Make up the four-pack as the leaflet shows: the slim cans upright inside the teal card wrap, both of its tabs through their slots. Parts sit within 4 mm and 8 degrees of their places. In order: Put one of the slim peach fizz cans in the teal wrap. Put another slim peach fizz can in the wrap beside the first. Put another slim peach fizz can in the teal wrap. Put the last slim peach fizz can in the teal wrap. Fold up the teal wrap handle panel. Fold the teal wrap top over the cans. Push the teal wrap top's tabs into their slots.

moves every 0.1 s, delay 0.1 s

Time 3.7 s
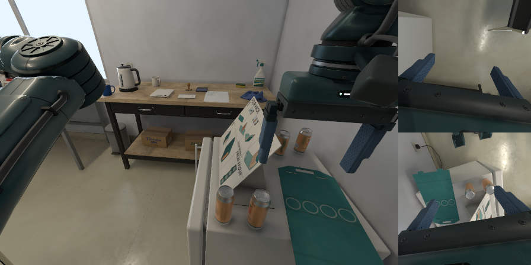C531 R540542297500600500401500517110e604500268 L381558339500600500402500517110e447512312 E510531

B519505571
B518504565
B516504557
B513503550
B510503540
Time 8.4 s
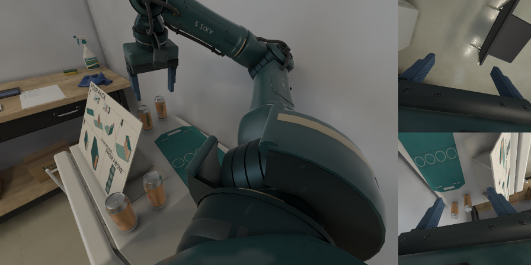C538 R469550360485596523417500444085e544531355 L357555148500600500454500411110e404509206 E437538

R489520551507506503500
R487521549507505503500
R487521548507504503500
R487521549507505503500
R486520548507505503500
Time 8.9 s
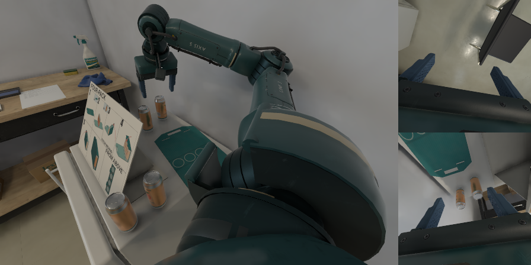C538 R464561387483592535412502453085e543533355 L357555148500600500454500411110e404509206 E437538

R486520548507505503500
R486521549507505504500e486495503
R486521548507504504500
R486520548507504504500
R486521547507505503500
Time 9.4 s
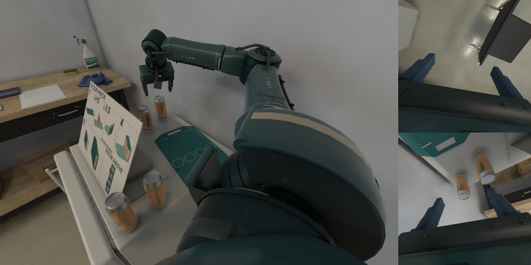C538 R457572412482586547408502462085e536532357 L357555148500600500454500411110e404509206 E437538

R486520549507505503500
R486520548507504503500
R487519544507504503500
R487517540506504503500
R490513530504503503500
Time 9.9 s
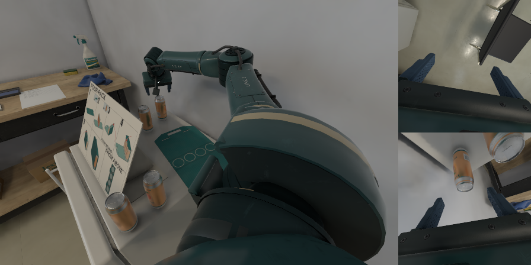C538 R451583437483580558405501470085e519533358 L357555148500600500454500411110e404509206 E437538

R493508518503502502500
R495503508
R497500503
hold
hold
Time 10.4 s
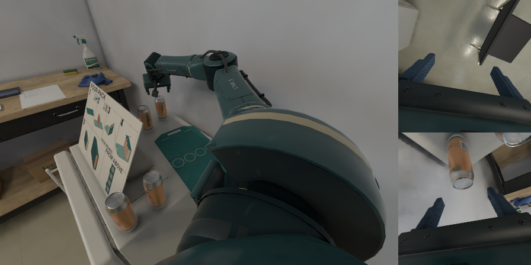C538 R449585442483578560404500472085e514534358 L357555148500600500454500411110e404509206 E437538

R498513504501500500490
R497527508
R497532509
R498530507
R499526503
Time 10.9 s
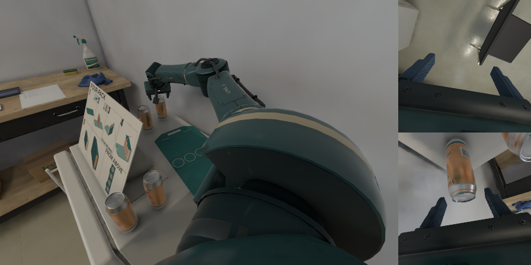C538 R448596445483577561404500472075e508540358 L357555148500600500454500411110e404509206 E437538

R500522501
R500513500
hold
hold
R500500500500499500472
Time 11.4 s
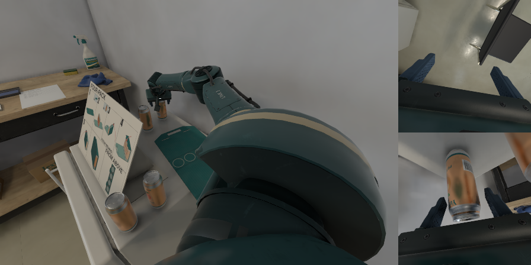C538 R448603445483577561404500472075e507543358 L357555148500600500454500411110e404509206 E437538

hold
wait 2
R500500500
hold
R500498500500500500493
R500490500500500500504
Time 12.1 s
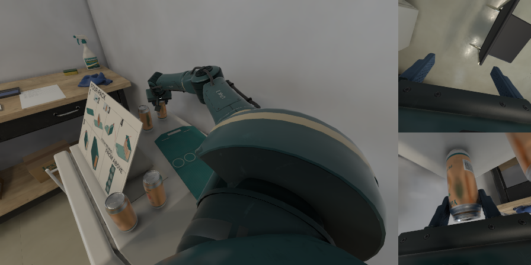C538 R448603445482577561404500471053e507543358 L357555148500600500454500411110e404509206 E437538

R500482500
R500478500
R500480500
R500487500
hold
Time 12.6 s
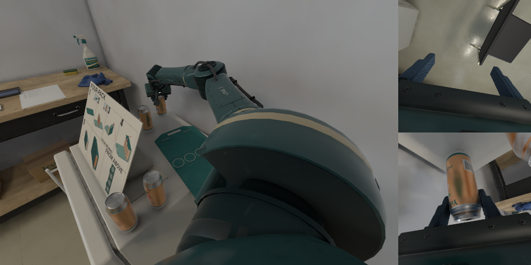C538 R448594445482577561404500471052e509539358 L357555148500600500454500411110e404509206 E437538

hold
hold
R505486494501502502500e515487501
R512474487502504503500e530482503
R521476479502509502500
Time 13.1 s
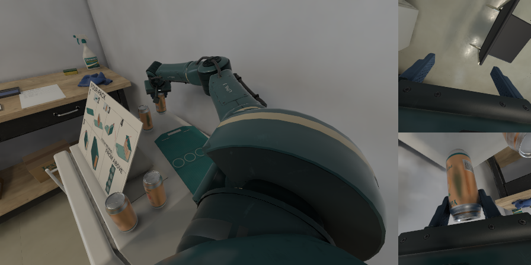C538 R450589443482576562403499474052e515535358 L357555148500600500454500411110e404509206 E437538

R526487473500514501500
R528496470500516501500
R530499467500517501500
R531500466499517500500
R531500466499517500500
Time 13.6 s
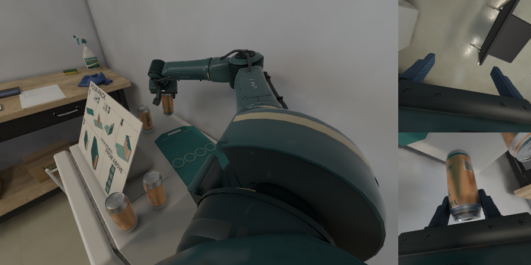C538 R465586426499576565400497502052e532534358 L357555148500600500454500411110e404509206 E437538

R531500466499518501500
R531500466499518501500
R531500465499517500500
R532501465500517500500
R532503466500518500500
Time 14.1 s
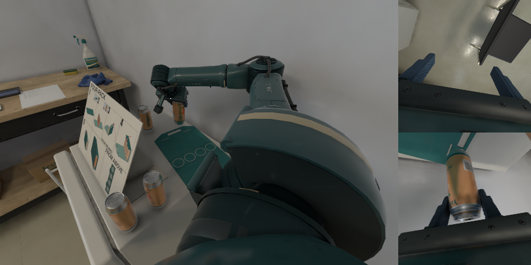C538 R482586408518576562406496533052e544538355 L357555148500600500454500411110e404509206 E437538

R531506467499517500500
R531511467499517500500
R531514469499516500500
R528514473498514498500
R522512478497511497500
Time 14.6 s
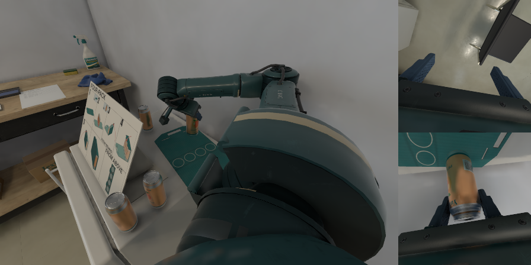C538 R497592391535577553419497558052e552542352 L357555148500600500454500411110e404509206 E437538

R512507487
R505502495499502499500
hold
R500499500
R501500500
R512502499
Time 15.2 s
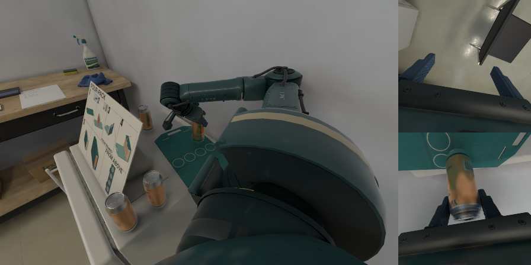C538 R501594388539578549422500563052e553542352 L357555148500600500454500411110e404509206 E437538

R524506497
R531509497
R531512497
R521515498
R510516499
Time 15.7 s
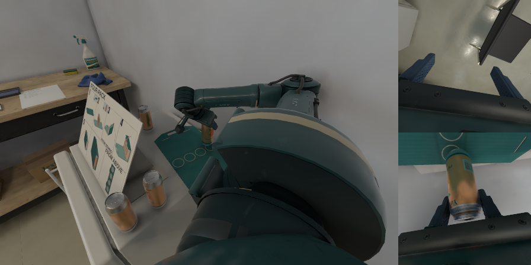C538 R514599387539578549422499563052e565546345 L357555148500600500454500411110e404509206 E437538

R503512500
R501507500500500500516
hold
R500502500
hold
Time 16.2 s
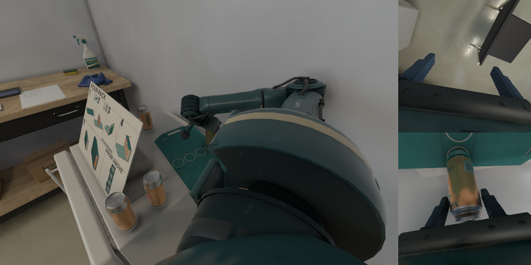C538 R515603387539577550422500563068e566546345 L357555148500600500454500411110e404509206 E437538

hold
hold
hold
R500500500500500500478
hold
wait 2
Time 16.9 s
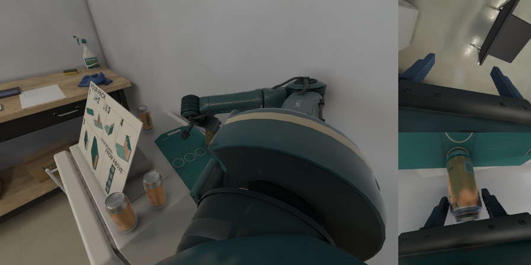C538 R515603387539578550422500563055e566546345 L357555148500600500454500411110e404509206 E437538

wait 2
R500499500500500500493
R500497500500500500504
hold
R498498499
R497500499
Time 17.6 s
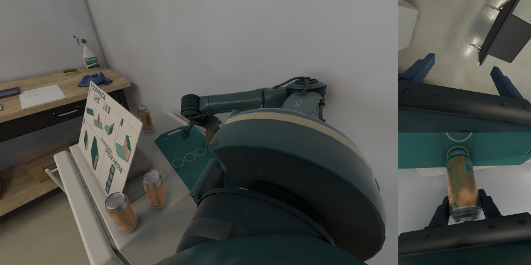C538 R515603387539578549422500563052e566546345 L357555148500600500454500411110e404509206 E437538

R498502499
R500502499500500500516
R500501500
hold
hold
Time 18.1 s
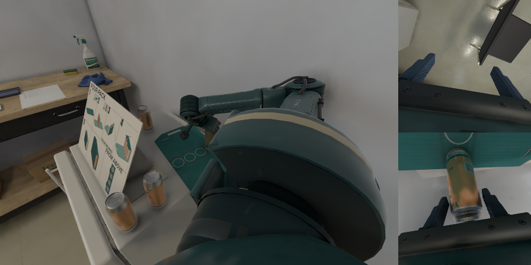C538 R514604387539578550422499562068e565546345 L357555148500600500454500411110e404509206 E437538

hold
hold
R497485495
R492470491500500500516
R487460489
R483459491499499500500
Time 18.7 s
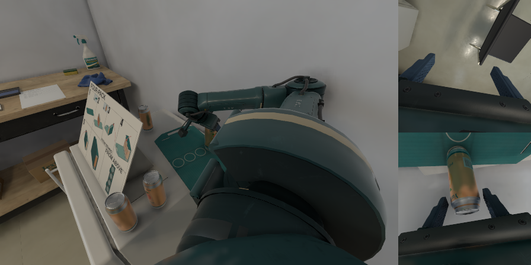C538 R512595384539578550422499562074e564546346 L357555148500600500454500411110e404509206 E437538

R477472499498493500500
R471487508497486501500
R468497514496483501500
R466500516495482501500
R466501516496482501500
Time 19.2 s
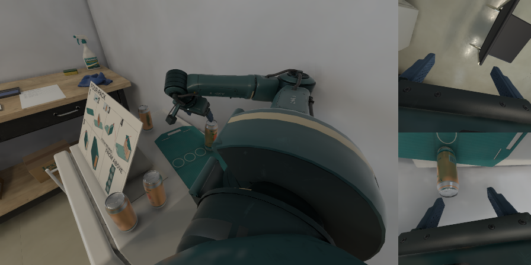C538 R498585387528581552411501545084e556543350 L357555148500600500454500411110e404509206 E437538

R465501515496482502500
R465501515496483502500
R466501515496483502500
R465501515496482501500
R465500515496483501500
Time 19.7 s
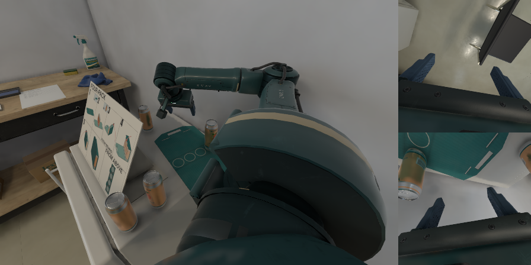C538 R480586395508586551401501514084e548540354 L357555148500600500454500411110e404509206 E437538

R461500517496485501500e474490507
R457500519497486501500e467487508
R453500521498487500500e460488508
R451501521498488500500e456490506
R452501520498489500500
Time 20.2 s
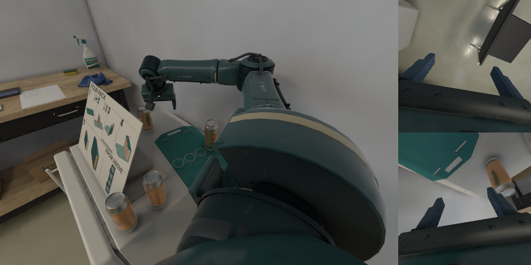C538 R457586405495589546401501487084e529535358 L357555148500600500454500411110e404509206 E437538

R454500520499490500500
R463500516499492500500
R473501512499494500500
R487500506500496501500
R496500502
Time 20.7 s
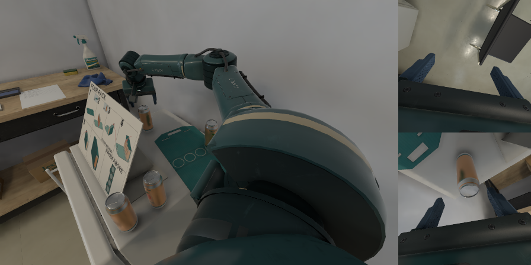C538 R437586414489590542404501472084e511533358 L357555148500600500454500411110e404509206 E437538

hold
hold
R498512505500500500490
R496524511
R496530511
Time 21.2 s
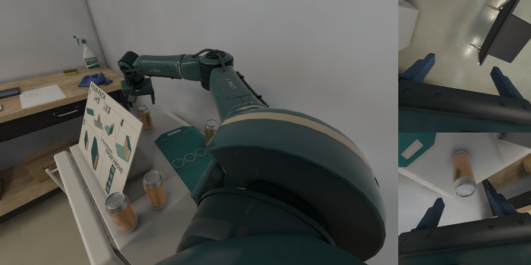C538 R436590415487590542404500471078e509535358 L357555148500600500454500411110e404509206 E437538

R497529508
R499526504
R499521501
R500512501
hold
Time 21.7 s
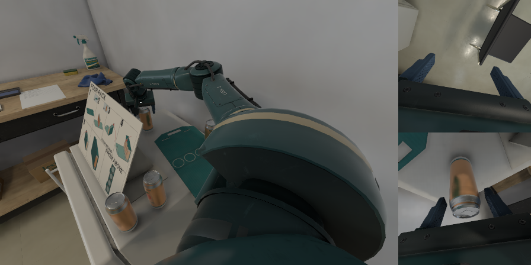C538 R435603418488590542404500471074e505540357 L357555148500600500454500411110e404509206 E437538

R500500500
R500500499500501500472
hold
R500500500
hold
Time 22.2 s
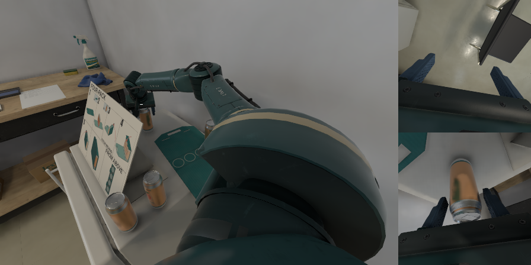C538 R435603418488590542404500472060e505540357 L357555148500600500454500411110e404509206 E437538

hold
hold
R500498500
R500491500500500500493
R500482500
R500477500500500500504
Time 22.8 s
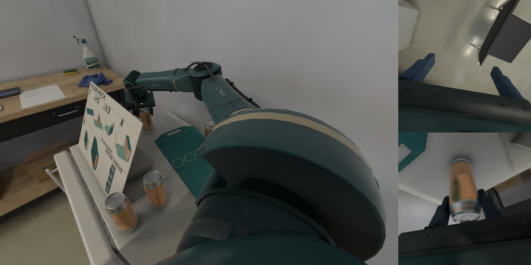C538 R435601418488590542404500472052e506539357 L357555148500600500454500411110e404509206 E437538

R500480500
R500488500
R500495500
hold
hold
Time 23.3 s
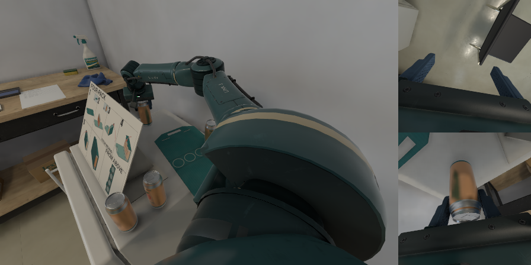C538 R435595418488590542404500472053e506537357 L357555148500600500454500411110e404509206 E437538

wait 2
R507487495501500502500
R514475491502502503500
R521476488501508503500
R524487487500513502500
R527495486500516501500e522496501
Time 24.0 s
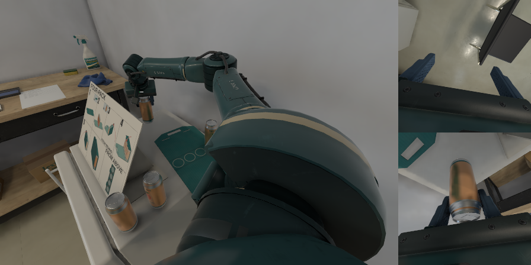C538 R441587414488589545402497480053e517535359 L357555148500600500454500411110e404509206 E437538

R530499484500516500500e522495500
R531499483499516500500e521499500
R531499483499517500500
R531500483499517500500
R530500483499516500500
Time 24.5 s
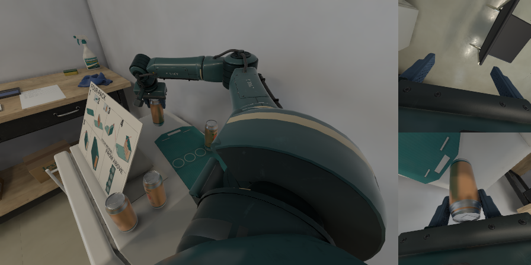C538 R458587406502589546401497510053e529535358 L357555147500600500454500411110e404509206 E437538

R530499483499516500500
R531500483499517500500
R531501483499517500500
R531502482500516500500
R530504481500515500500
